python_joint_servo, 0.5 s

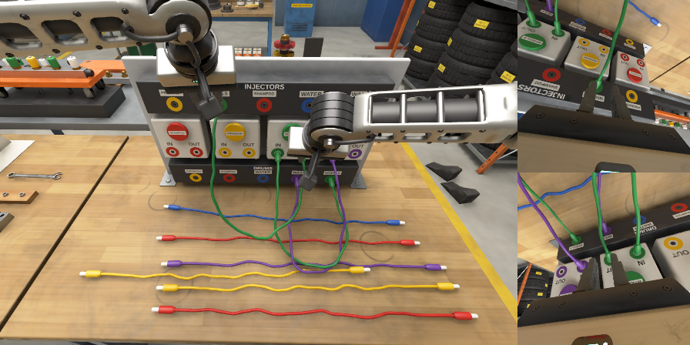R joints 90 33 -103 106 -126 74 -92, 521 -118 190, 53 -6 -85, 11 99 0, 25. L joints 105 30 -95 103 -109 83 -100, 527 95 328, 54 5 -84, -10 99 0, 25. Torso joints 479. Base. Head 0 46. Camera 120 0 553, 70 0 -72, 0 -100 0
right.servo_j([1.574, 0.581, -1.796, 1.849, -2.206, 1.287, -1.611])
right.gripper.move(0.025)
left.servo_j([1.838, 0.521, -1.662, 1.793, -1.895, 1.448, -1.742])
left.gripper.move(0.025)
torso.move(0.479)
base.move(0.000, 0.000, 0.000)
head.move(0.000, 0.801)

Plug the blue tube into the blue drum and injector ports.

right.servo_j([1.575, 0.661, -1.812, 1.982, -2.259, 1.495, -1.325])
left.servo_j([1.830, 0.623, -1.719, 2.040, -1.968, 1.641, -1.271])
